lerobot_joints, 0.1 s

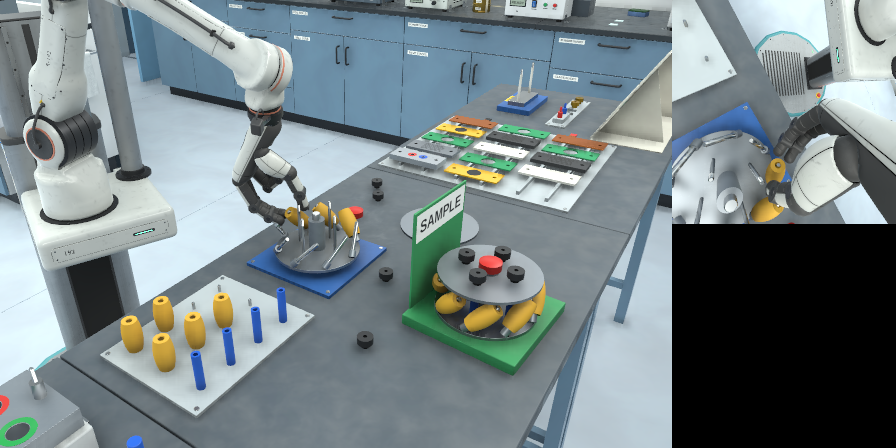R joints -37 14 103 -15 82 143, 459 344 77, 26 48 -84, -64 -56 -52, 38, tips 21 37 177, 33 96 178, 9 96 178, -14 58 90, -30 56 83. Torso joints 464. Camera 1399 -117 616, -75 45 -48, 53 85 -2
{"j1.pos": -37.4, "j2.pos": 13.8, "j3.pos": 103.3, "j4.pos": -14.5, "j5.pos": 82.2, "j6.pos": 143.0, "grip.pos": 28, "thumb_x.pos": 20.9, "thumb_y.pos": 36.5, "thumb_z.pos": 176.8, "index_x.pos": 33.4, "index_y.pos": 95.8, "index_z.pos": 178.3, "middle_x.pos": 9.4, "middle_y.pos": 96.4, "middle_z.pos": 178.4, "ring_x.pos": -14.0, "ring_y.pos": 58.3, "ring_z.pos": 90.3, "little_x.pos": -30.1, "little_y.pos": 55.6, "little_z.pos": 83.3, "t1.pos": 463.7}

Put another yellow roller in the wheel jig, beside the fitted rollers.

{"j1.pos": -37.0, "j2.pos": 13.3, "j3.pos": 103.4, "j4.pos": -14.8, "j5.pos": 82.8, "j6.pos": 142.4, "grip.pos": 28, "thumb_x.pos": 21.1, "thumb_y.pos": 36.4, "thumb_z.pos": 176.9, "index_x.pos": 33.4, "index_y.pos": 95.7, "index_z.pos": 178.3, "middle_x.pos": 9.4, "middle_y.pos": 96.5, "middle_z.pos": 178.4, "ring_x.pos": -14.0, "ring_y.pos": 58.3, "ring_z.pos": 92.5, "little_x.pos": -29.6, "little_y.pos": 55.8, "little_z.pos": 83.9, "t1.pos": 463.7}
